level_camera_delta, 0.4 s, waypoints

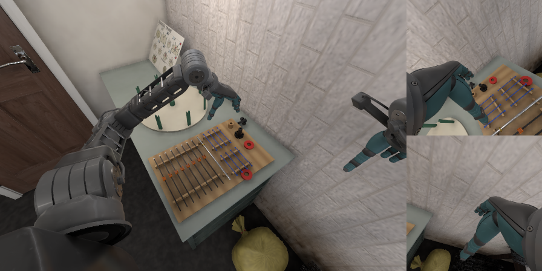R 389 339 203, 0 100 0, 92 0 40, 96, tips 15 -12 123, 21 106 124, 4 106 125, -13 107 122. L 78 429 456, 0 100 0, -92 0 -40, 96, tips 15 12 123, 21 -106 124, 4 -106 125, -13 -107 122. Base. Camera 1450, 0 78 63, 100 0 0

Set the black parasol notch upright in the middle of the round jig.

R499500500500500500500 L500500500500500500500 B500500426
